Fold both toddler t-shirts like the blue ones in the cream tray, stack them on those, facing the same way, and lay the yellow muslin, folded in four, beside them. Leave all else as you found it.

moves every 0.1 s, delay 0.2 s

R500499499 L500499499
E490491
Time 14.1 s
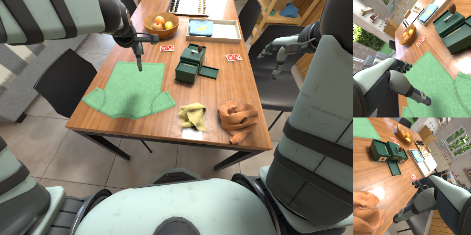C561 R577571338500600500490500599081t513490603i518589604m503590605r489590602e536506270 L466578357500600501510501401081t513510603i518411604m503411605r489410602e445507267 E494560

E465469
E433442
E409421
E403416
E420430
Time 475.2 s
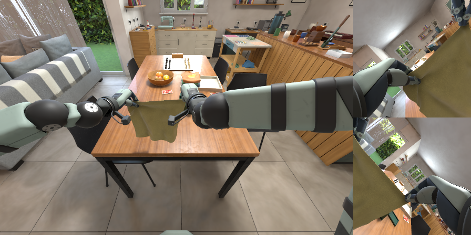C543 R508570353489577563487436576000t510535606i515540605m503541606r489539602e566516271 L459577354528580553488557419000t513466606i518457606m505460606r489462603e387551265 E500542

hold
hold
hold
hold
R502499491497501500500 L500499491498500500500
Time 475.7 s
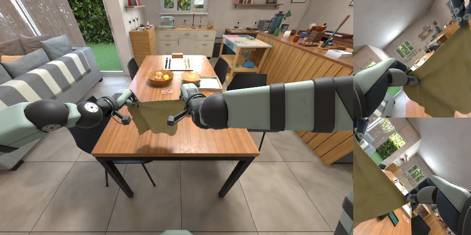C543 R508570353489577563487436576000t510535606i515540605m503541606r489539602e566516271 L459577354528580553488557419000t513466606i518457606m505460606r489462603e387551265 E500542

R501500481493501499500 L500500482495501501500
R500500471489501498500 L500500473493501502500
R499502465487502497500 L500502468491501503500
R499504466487503497500e498494488 L500505468490501503500
R499506470488502498500e502499498 L499507472491501503500
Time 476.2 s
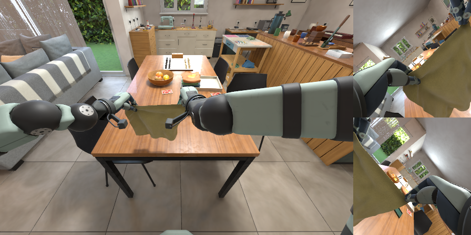C543 R507570343492585552487447584000t510535606i515540605m503541606r489539602e566513265 L459578344526586545486549414000t513466606i518457606m505460606r489462603e386549262 E500542

R500507477490502499500e503501502 L500508480493502502500
R500509484492502499500 L501509487494502502500
R500511490494502499500 L501510493495502502500
R501511494495501499500 L501512497495502501500
R501514496496501499500 L501515499496502500500
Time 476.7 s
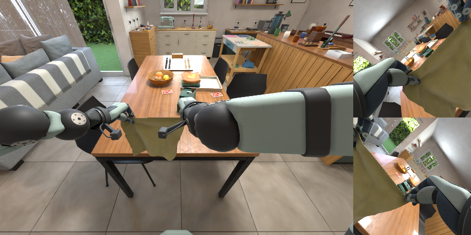C543 R506576331496593536490464593000t510535606i515540605m503541606r489539602e565512264 L459583334524592532481537409000t513466606i518457606m505460606r489462603e386548259 E500542

R501517497496502499500 L501517500497501501500
R501521497497502500500 L500521500497501501500
R502523497497501500500 L501523499497502501500
R502526498497501500500 L501526499497502501500
R501528498497502500500 L501528500
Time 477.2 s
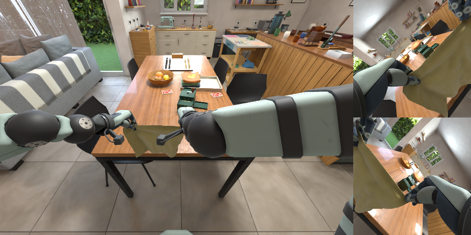C543 R506585330497595531491469595000t510535606i515540605m503541606r489539602e562514268 L459593334524594526479531407000t513466606i518457606m505460606r489462603e385551261 E500542

R501531498 L500531500498501500500
R501533497498501499500 L500533500498501500500
R501536497498501500500 L500535500498501500500
R502537498499501500500 L501537501499502500500e498520508
R502536499499501500500 L501536501e498521507
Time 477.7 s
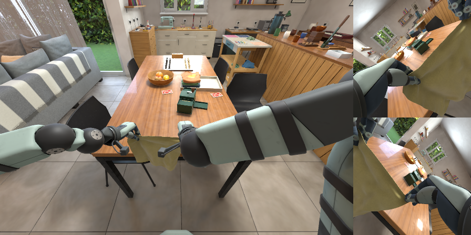C543 R506603329498596527494473596000t511535606i515540605m503541606r489539602e554519276 L459610334523595521477527406000t513466606i518457606m505460606r489462603e385557264 E500542

R501532499 L500533501e499517506
R501526499500501500500 L500526500500500500500e499515505
R502519498 L501518500
R502510499 L501510499
hold
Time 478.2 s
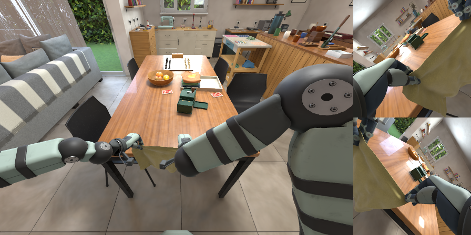C543 R506619329499597526495474596000t511535606i515540605m503541606r489539602e545526284 L459626335524595520475526407000t513466606i518457606m505460606r489462603e384565267 E500542

R501499499
hold
L500499500
hold
hold
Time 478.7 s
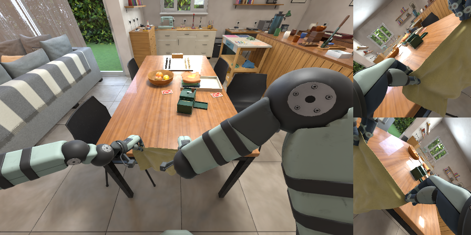C543 R506620329499597526495474596000t511535606i515540605m503541606r489539602e545527285 L459627335524595520475526407000t513466606i518457606m505460606r489462603e384566267 E500542

hold
hold
hold
L500499499
R502501500 L500500500500501501500
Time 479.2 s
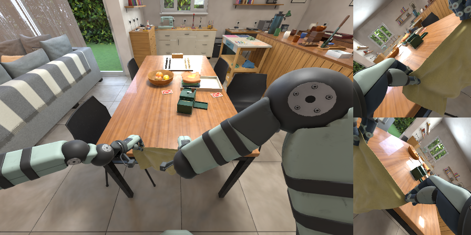C543 R506620329499597526495474596000t511535606i515540605m503541606r489539602e545527285 L459627335524595520475526407000t513466606i518457606m505460606r489462603e384566267 E500542

R502504503500501500500 L501503503500502501500
R502508507501503500500 L501507507501502500500
R503513511501503500500 L501510510502503499500
R503514514502503500500 L502511512502504499500
R504514514502504500500 L503510514502504500500
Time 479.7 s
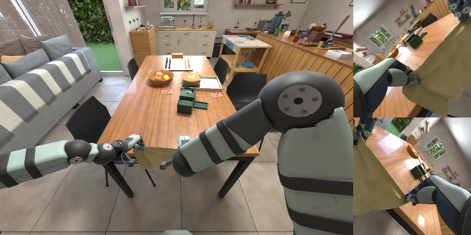C543 R506623332499596527498473596000t511535606i515540605m503541606r489539602e543530287 L459630338524595521473527408000t513466606i518457606m505460606r489462603e384568269 E500542

R504512515502504500500 L503509515502504500500
R504510515503503500500 L503506515502503499500
R504508516503502500500 L503503516503503499500
R505507517503502500500 L503501516503502499500
R505506517503502500500 L503500517503502499500
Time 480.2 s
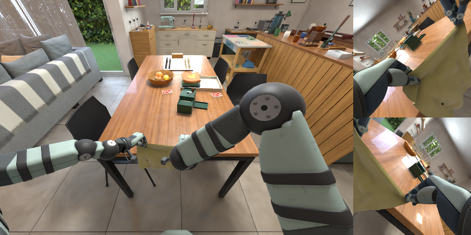C543 R508629341501595531503469595000t511535606i515540605m503541606r489539602e540536291 L460634346526594523467531411000t513466606i518457606m505460606r489462603e387570273 E500542

R505505517504502500500 L504500518503502499500
R505504518504502500500 L504499519504502499500
R505503519504502500500 L504499520504502498500
R505503519504502500500 L504499520504502498500
R506503519505502500500 L505499520505502498500
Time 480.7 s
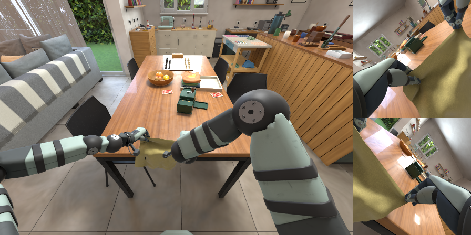C543 R510632351502593536507464593000t511535606i515540605m503541606r489539602e539541294 L462635356529592527465536414000t513466606i518457606m505460606r489462603e391571278 E500542

R506503518505501499500 L505499519505501498500
R506502519505501499500 L505498520505501498500
R506502519505501500500 L505498520504501498500
R505501519505500500500 L505499519504500498500e510511511
R506501518505500499500 L505499519505500498500
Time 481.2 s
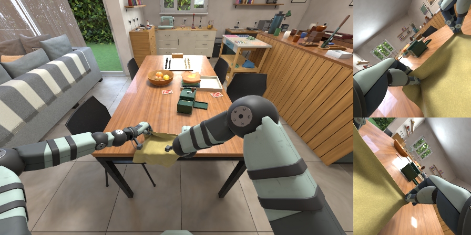C543 R512633362504590544509456589000t511535606i515540605m503541606r489539602e539546297 L465635367533589533464544418000t513466606i518457606m505460606r489462603e395573284 E500542

R506501518505500499500 L504499518505500498500
R506501519505500500500 L504499518505500498500
R506502518505500500500 L505499518505500498500
R506501518505500499500 L505499519505500498500
R506501519505500499500 L505499519505500498500
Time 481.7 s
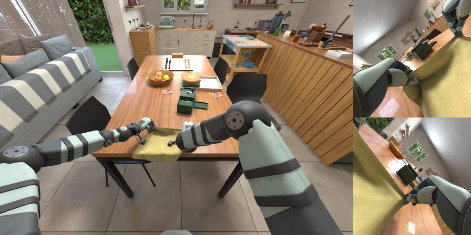C543 R515634372504586551508448585000t511535606i515540605m503541606r489539602e539551299 L467635378536584540466552421000t513466606i518457606m505460606r489462603e400578289 E500542

R506501519506500500500 L506498519505500498500
R506501519506500500500 L506499518505500498500
R506500519506500499500 L505499518506500498500
R506500519506500499500 L505499518506500498500
R506500518505500500500 L505499518505500497500
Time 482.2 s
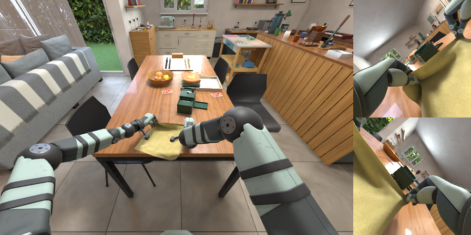C543 R517635384506580560507439579000t511535606i515540605m503541606r489539602e538556301 L470635389539579548468560427000t513466606i518457606m505460606r489462603e407583294 E500542

R506500516505500500500 L505499516505500498500
R505500514505500500500 L505499513504500498500
R504500510504500500500 L503498509503499499500
R503499507 L502499505502500499500
L501498502
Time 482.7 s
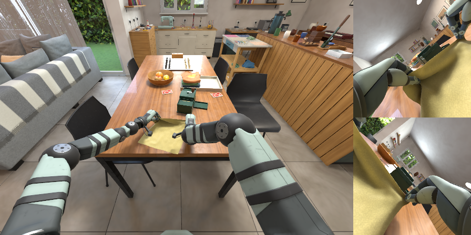C543 R519635391506575566507434575000t511535606i515540605m503541606r489539602e537562302 L472635396541574553470566431000t513466606i518457606m505461606r489462603e415588297 E500542

R501499500501500499500 L501498500501500500500
hold
hold
hold
R500496496499501501500 L499498497499501500500
R499492494498501501500 L498496496
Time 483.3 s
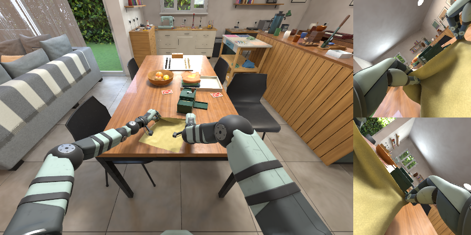C543 R520635392506574567507433574000t511535606i515540605m503541606r489539602e537563302 L472635397542573554470567432000t513466606i518457606m505461606r489462603e416589297 E500542

R497488491498502500500 L497494495498502501500
R496487489497503500500 L497493494497503502500
R496486488497503500500 L496494493497503502500
R496488487497502500500 L496495493497502501500
R496490486497501500500 L497496492497501501500
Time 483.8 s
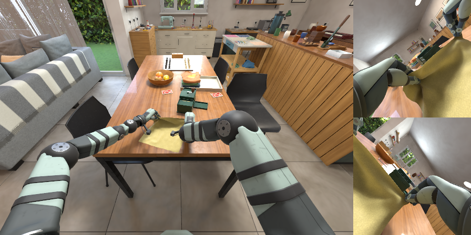C543 R518629388508577563510437577000t510535606i515540605m503541606r489539602e537557301 L470633395542576549466564431000t513466606i518457606m505461606r489462603e413585296 E500542

R496491486497501501500 L497496492497500501500
R495493485497501501500 L496496492497500502500
R495493484497500500500 L497496491497500502500
R495494483497500500500 L497496491497500502500
R495494483497500501500 L497497491
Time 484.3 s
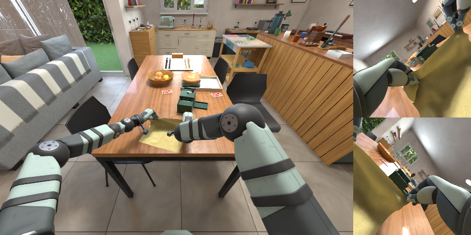C543 R515625380508581558512441580000t510535606i515540605m503541606r489539602e537551298 L468631391541580544464559427000t513466606i518457606m505461606r489462603e409581295 E500542

R495495483497500501500 L496498491498500501500e493498496
R495497483497500500500 L496499490497500501500e492498496
R495499483497500500500 L497498490497501501500e494498497
R494500483497500500500 L497498490498501502500
R495502483498500500500 L497501490498500502500
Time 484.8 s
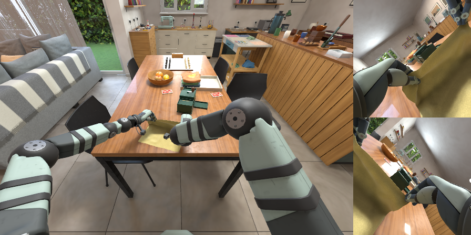C543 R511623372507584554512446583000t510535606i515540605m503541606r489539602e536546296 L466630387540583540463554425000t513466606i518457606m505461606r489462603e405578292 E500542

R495503483498500500500 L496502490498500501500
R495505484498500500500 L496503489498500501500
R495506484497500501500 L496503489498500501500
R496507484 L497503489498500501500
R496507485498501500500 L497503489498500501500
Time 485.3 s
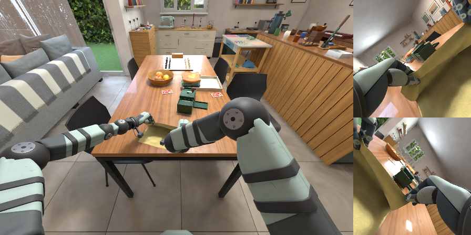C543 R508626363507586550512450586000t510535606i515540605m503541606r489539602e534545295 L464632382538585537462551423000t513466606i518457606m505461606r489462603e402576289 E500542

R496508485498501500500 L497504490498500501500
R496508485497500500500 L497504490498500501500
R497509486 L498505490498500501500
R497510486498500500500 L498505490498500501500
R496511486498500501500 L497505490498500502500
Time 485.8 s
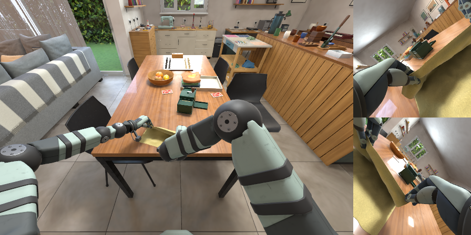C543 R505631355507588546512453588000t510535606i515540605m503541606r489539602e531547295 L462635376536587533461547421000t513466606i518457606m505461606r489462603e399575287 E500542

R497511487497500501500 L497505490498500501500
R498511488 L498505491498500501500
R498510490498500500500 L499506492498500501500
R499508492 L499504494
R500505494499500500500 L499503496499500501500
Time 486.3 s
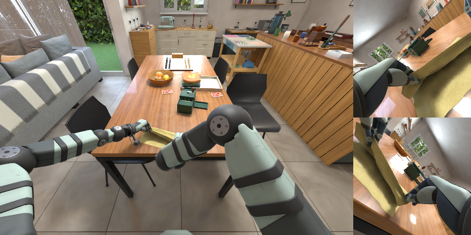C543 R503637350506590542513457589000t511535606i515540605m503541606r489539602e528550295 L460638372534589530460543419000t513466606i518457606m505461606r489462603e397575285 E500542

L500501497
R501501498
hold
hold
hold
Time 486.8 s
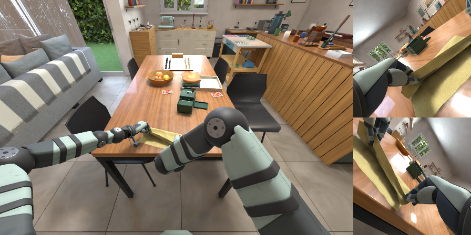C543 R503638349506591542513458590000t511535606i515540605m503541606r489539602e527551295 L460639371534589530460542419000t513466606i518457606m505461606r489462603e397575285 E500542

R501500498500499500500 L500500498501500499500
R500501497501496500500e505503503 L500501497502500499500
R500503496501494500500e509504505 L499502495503500499500
R500505495501492500500e511505506 L499502494504500498500
R500504495501491500500e512504506 L498503494504500498500
R500504494501491500500e513504506 L498504494504500498500
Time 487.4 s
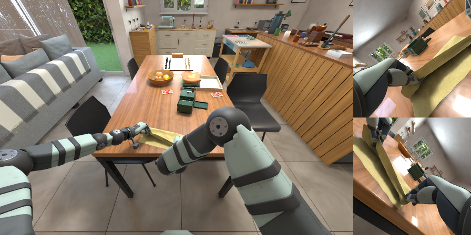C543 R502640347502590543505457590000t510535606i515540605m503541606r489539602e530552297 L460640369536587533461546420000t513466606i518457606m505461606r489462603e395577284 E500542

R500504494501493500500 L499503494504501498500
R500504495501494500500 L499503494503501498500
R500502496501495500500 L499502496502500499500
R500501497501496501500 L500501497502500499500
hold
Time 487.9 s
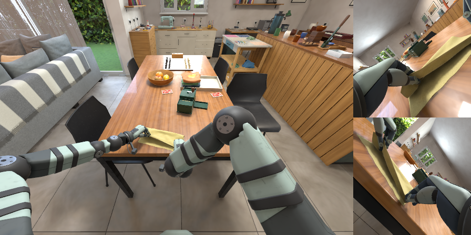C543 R501642345497589545493455589000t510535605i515540605m503541606r489539602e534553299 L459642367539584538462552424000t513466606i518457606m505461606r489462603e393580282 E500542

R501500499500499500500
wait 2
Rt504520493 Lt501480493i498511496
R501499498t503511496i502495498m500501499r500506501 L501498498t500488496i499504498m499499499r499494500
R501498498t503494500i502508501m500511500r498517502 Lt500505499i500491500m498486501r499484501
R501497498500499500500t503486499i502521501m500522501r499523501 L500497498t500514499i500486500m499479500r499476501
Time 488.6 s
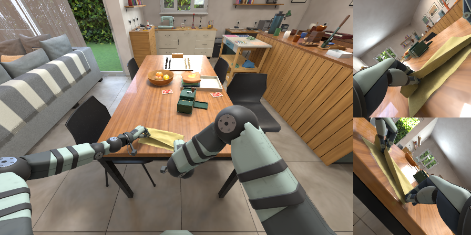C543 R501642345496589545492455589000t510535605i515540605m503541606r489539602e534553299 L459642367539583539462553424000t513466606i518457606m504461606r489461603e393581281 E500542

R501497498499499500500t503482499i501522501m500519500r501516500 Lt500519498i500483500r500483500
R502498498t501484499r502507498 L500497498i500486500m500487499r501493499
R501498498t500491500m500504499r501504499 Lt500509499i500492499m500494499r501495499
R501498498 L500497498t500503500
R501497498t500499500r500503500
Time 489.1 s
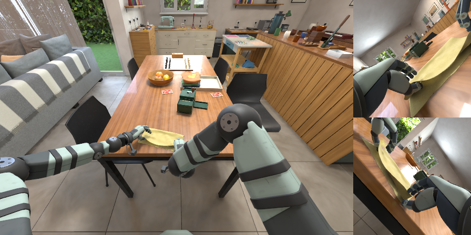C543 R502641345495590544491456589031t513518605i517561606m503562606r489559602e535551298 L458641366539583539462553424031t512482604i518439606m503439606r489441603e392580281 E500542

L501497499
R501498498499499500500 L501498499
L501498499
R501499498500500500500
hold
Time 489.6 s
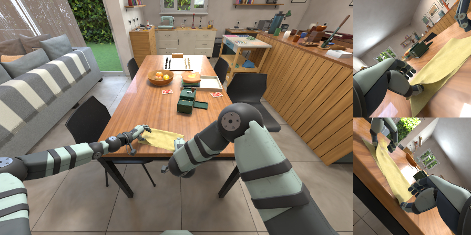C543 R502640344495590543490456589033t513516605i517562606m503563605r489563602e536550298 L458641366539583539462553424034t512484604i518437605m503437605r489437603e392580281 E500542

L500499499
hold
hold
hold
R501499498 L500499495500500501500
R502499496499499500500 L499499491
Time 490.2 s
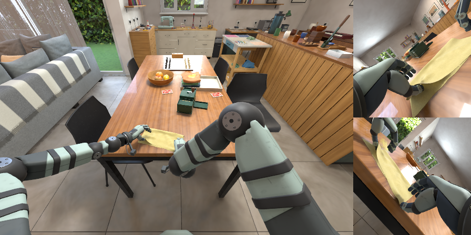C543 R502641344495590544490456589033t513516605i517562606m503563605r489563602e536550298 L458641366539583539462553424034t512484604i518437605m503437605r489437603e392580280 E500542

R502498494498497500500 L497498488
R503498492497497500500 L496498486499499501500
R504498492497496500500 L495498485
R504498492497496500500 L495498485499500501500
R504497493497496500500 L494498486498500501500
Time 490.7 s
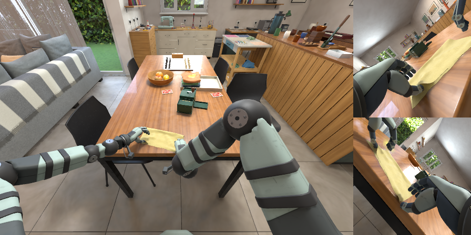C543 R503640341493592539485460591033t513516605i517562606m503563605r489563602e539547298 L456640360537584538462552423034t512484604i518437605m503437605r489437603e388578276 E500542

R504496492497495499500 L493496487498500501500
R507494492497494499500 L492494487498500501500
R509492492497493499500 L491493487497500502500
R511490493496492500500 L491491489497500502500
R511488494496492500500 L492491490497501502500
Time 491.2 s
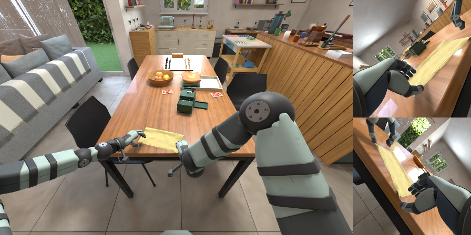C543 R506637338491594533475466590033t513516605i517562606m503563605r489563602e548541296 L451638353535587534461547421034t512484604i518437605m503437605r489437603e384576269 E500542

R510487496497493499500 L493490493496500502500e496497492
R509488498497494499500 L494489496496500502500
R509488499497495499500 L494488498496500502500
R509488499497495499500 L495488499496500502500
R509487499497495499500 L496487499496499502500
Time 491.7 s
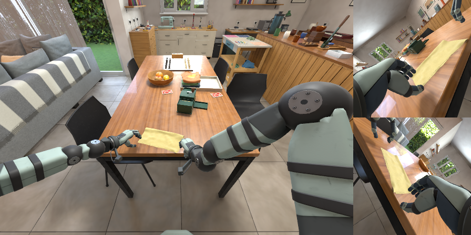C543 R511632336489596526464472589033t513516605i517562606m503563605r489563602e562534291 L447633350532590528459540418034t512484604i518437605m503437605r489437603e381573264 E500542

R509487499497495499500 L496486499497499502500
R509487499497495499500 L497485499497499502500
R509486500497496499500 L497485500496499502500
R509486500497496498500 L498484500496499502500
R510486501498497498500 L498484501496499502500
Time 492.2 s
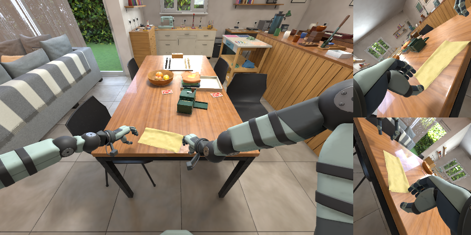C543 R515625336489597520456478587033t513516605i517562606m503563605r489563602e572530285 L444626350529593523460533415034t512484604i518437605m503437605r489437603e381569263 E500542

R509486501498497499500 L499484501496499502500
R508488500498498499500 L499485501496499502500
R506490500498498499500 L500488501497499502500
R504492500 L500491501
R503496500 L500494500499500500500
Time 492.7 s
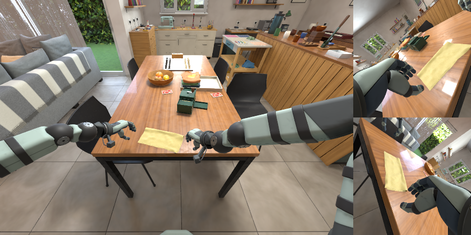C543 R519619337491598516452482586033t513516605i517562606m503563605r489563602e577526280 L443619351526595517460527412034t512484604i518437605m503437605r489437603e382564264 E500542

hold
L501499499
hold
B500499501
B502494508
B507485522
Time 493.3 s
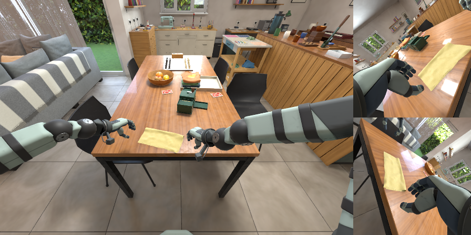C543 R519618337491598515451482586033t513516605i517562606m503563605r489563602e578526279 L443618351526595516460526412034t512484604i518437605m503437605r489437603e383563264 E500542

B512475538
B516465552
B519458562
B522454568
B524453571
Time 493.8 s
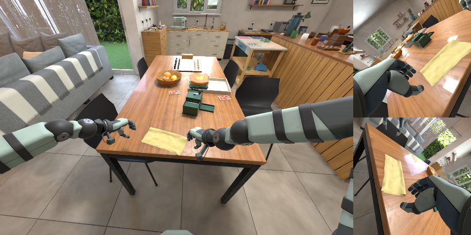C543 R520618337491598515451482586033t513516605i517562606m503563605r489563602e579526282 L444618351526595516460526412034t512484604i518437605m503437605r489437603e385563263 E500542

B524453571
B521457566
B518462557
B514470546
B509480531
